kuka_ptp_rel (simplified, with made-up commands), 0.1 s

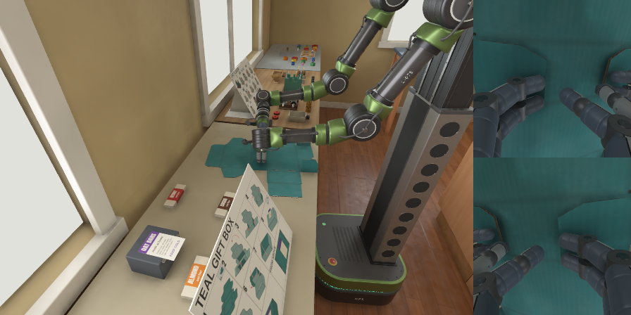R joints -3 17 65 63 -84 84, 562 -49 882, 0 37 -93, 0 -93 -37, 15, tips 0 -17 145, 12 15 146, -12 16 147. L joints -4 17 64 62 -83 84, 562 36 882, 0 -37 -93, -1 -93 37, 15, tips 0 16 145, 12 -16 146, -12 -15 147. Torso joints 755. Base. Camera 558 1026 1554, 10 -82 -57, -99 -10 -3

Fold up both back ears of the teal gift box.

R: PTP_REL {A1 0.46, A2 -0.55, A3 2.66, A4 -0.22, A5 -1.38, A6 1.65}
R: GRIP(16.3)
L: PTP_REL {A1 0.59, A2 -0.48, A3 2.07, A4 0.31, A5 -1.28, A6 1.06}
L: GRIP(15.4)
